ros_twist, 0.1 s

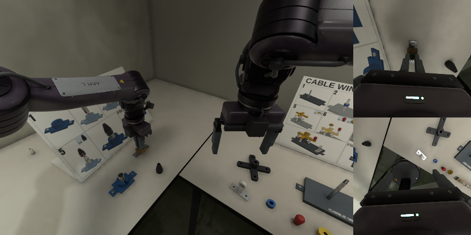R 416 -155 1018, 0 0 -100, 0 -100 0, 110. L 604 150 838, 0 0 -100, -60 -80 0, 13. Base. Camera 144 0 1307, 81 0 -58, 0 -100 0

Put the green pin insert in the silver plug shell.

right_twist: {linear: {x: 0.000, y: 0.000, z: 0.000}, angular: {x: 0.00, y: 0.00, z: 0.00}}
right_gripper: {position: 0.110}
left_twist: {linear: {x: -0.005, y: 0.007, z: 0.054}, angular: {x: 0.00, y: 0.02, z: -0.01}}
left_gripper: {position: 0.000}
cmd_vel: {linear: {x: 0.000, y: 0.000}, angular: {z: 0.00}}
